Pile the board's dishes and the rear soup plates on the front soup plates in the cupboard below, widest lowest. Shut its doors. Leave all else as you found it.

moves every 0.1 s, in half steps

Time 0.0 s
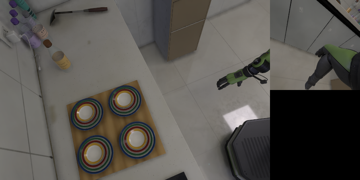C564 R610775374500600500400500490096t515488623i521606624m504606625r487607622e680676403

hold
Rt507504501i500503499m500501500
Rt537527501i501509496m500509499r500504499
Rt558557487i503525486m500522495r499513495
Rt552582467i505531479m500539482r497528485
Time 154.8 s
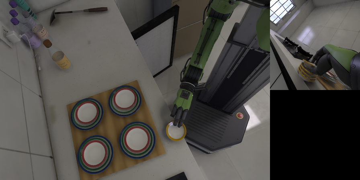C564 R520700301469567433472426439015t515531625i524561625m506561625r490540566e568653406

R502498504t501497500i500505500m500504500
R507494511t501496499
R510488519503498499500
R510476527506494497500
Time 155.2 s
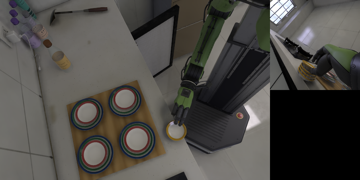C564 R521699303469568433472426438022t516528624i524565625m506565625r490540566e568651409

R500462528510488494500t499500500
R483448525512476495500
R467450521514466496500
R451470518511462497500
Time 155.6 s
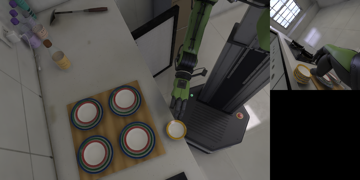C564 R519690309483574435481433428023t515528624i524566625m506565625r490540566e550642421

R430488517510460499500
R410498520510460499500
R399500523512466500500
R393500526513474501500
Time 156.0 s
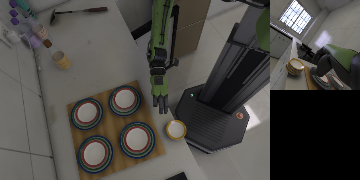C564 R502689313502579439502439421023t515528624i524566625m506565625r490540566e512626420

R392500528512482503500
R392500528512492503500
R395500527512500503500
R397500526512508503500
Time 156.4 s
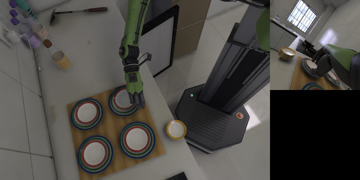C564 R481689319506584446509446416023t515528624i524566625m506565625r490540566e495613413

R408500523511512502500
R426500520509512501500
R449500512506510501500
R475502507
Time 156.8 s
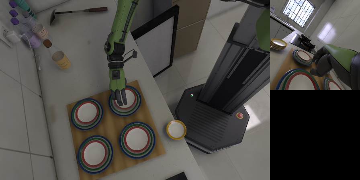C564 R462688324502588453502453412023t515528624i524566625m506565625r490540566e491610410

hold
hold
R501500498
hold
R499500497500502500500
